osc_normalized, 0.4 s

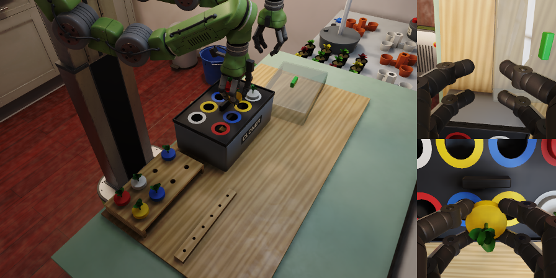R 539 23 188, -1 -1 -100, 0 100 -1, 24, tips 19 -20 146, 18 20 146, -18 20 146, -18 -20 146. L 502 312 199, 0 0 -100, 100 8 0, 25, tips 19 20 146, 18 -20 146, -18 -21 146, -18 21 146. Base. Camera 934 -642 774, -43 56 -71, 82 58 -3

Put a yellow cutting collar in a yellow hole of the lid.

[0.059, 0.167, -0.173, 0.000, 0.000, 0.000, 0.86, 0.000, 0.000, 0.000, 0.000, 0.000, 0.000, 0.000, 0.000, 0.000, 0.000, 0.000, 0.000, 0.001, 0.003, -0.001, 0.000, 0.000, 0.000, 0.61, 0.000, 0.000, 0.000, 0.000, 0.000, 0.000, 0.000, 0.000, 0.000, 0.000, 0.000, 0.000, 0.000, 0.000, 0.000]
